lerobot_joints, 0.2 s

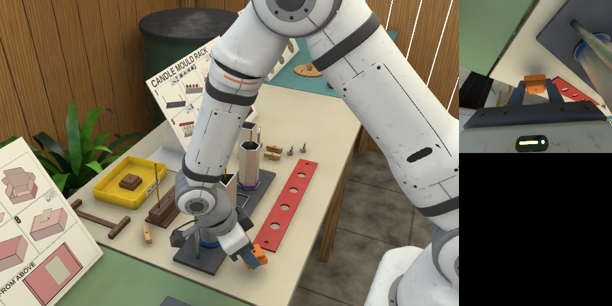R joints -9 38 125 -29 43 -18, 412 -20 51, -29 -37 -88, 79 -62 0, 43. Torso joints 545. Base. Camera 150 509 686, 42 -72 -55, -86 -51 1
{"j1.pos": -8.7, "j2.pos": 37.5, "j3.pos": 124.9, "j4.pos": -28.7, "j5.pos": 42.8, "j6.pos": -17.9, "grip.pos": 39, "t1.pos": 544.7, "forward.pos": 0.0, "left.pos": 0.0, "turn_left.pos": 0.0}

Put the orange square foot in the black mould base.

{"j1.pos": -8.4, "j2.pos": 32.9, "j3.pos": 124.9, "j4.pos": -26.4, "j5.pos": 46.9, "j6.pos": -20.8, "grip.pos": 30, "t1.pos": 544.7, "forward.pos": -0.1, "left.pos": 0.0, "turn_left.pos": 0.0}
